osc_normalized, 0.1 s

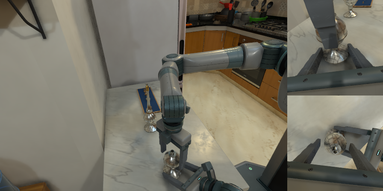R 621 -132 96, 0 0 -100, -31 95 0, 91. L 620 -128 17, 29 -84 -46, -95 -32 0, 78. Base. Camera 823 232 667, -24 -81 -54, -94 34 -9

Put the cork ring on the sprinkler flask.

[-0.025, -0.040, 0.087, -0.016, -0.012, 0.038, -0.42, 0.000, 0.000, 0.000, 0.000, 0.000, 0.000, -0.07, 0.000, 0.000, 0.000]
